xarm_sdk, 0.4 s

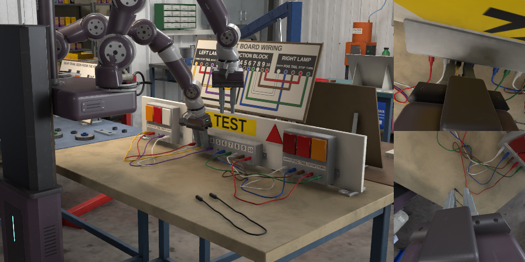R 333 -378 262, 10 10 -99, 70 -71 0, 21. L 520 -76 61, 24 1 -97, 0 -100 -1, 21. Base. Camera -802 -1442 530, 67 71 -21, 73 -69 0
right.set_servo_cartesian([332.6, -377.9, 262.1, 179.9, -8.1, 44.6])
right.set_gripper_position(190)
left.set_servo_cartesian([520.0, -75.6, 61.4, -179.7, -13.7, 0.0])
left.set_gripper_position(191)
base.move(0.0, 0.0, 0.0)

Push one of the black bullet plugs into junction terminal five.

right.set_servo_cartesian([313.8, -381.6, 237.7, 179.9, -8.1, 44.6])
left.set_servo_cartesian([507.9, -62.9, 86.9, -179.6, -13.7, -0.5])
base.move(-0.2, 0.0, 0.0)
